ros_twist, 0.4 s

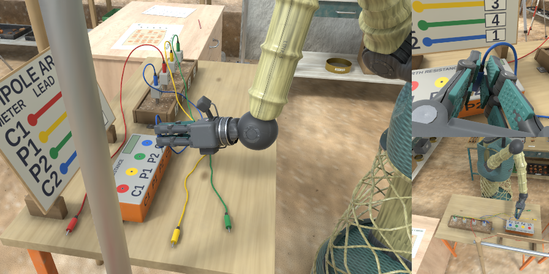R 697 -458 129, 43 -86 -28, -89 -35 -29, 12. Camera 1107 128 606, -56 -61 -56, -74 68 0

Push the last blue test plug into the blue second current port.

twist: {linear: {x: -0.013, y: -0.127, z: -0.011}, angular: {x: -0.85, y: 0.21, z: 0.52}}
gripper: {position: 0.000}
